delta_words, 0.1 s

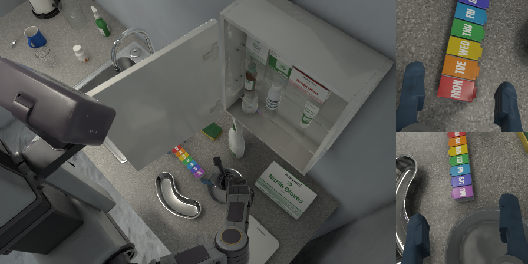R -54 1154 371, -52 69 51, 69 0 72, 72. L -215 1246 532, 43 73 -53, -77 -1 -64, 72. Base. Camera 1303, -8 90 43, 100 9 0

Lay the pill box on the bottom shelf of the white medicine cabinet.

R right 0 L down 10 near 1 tipaway 0 B500500500
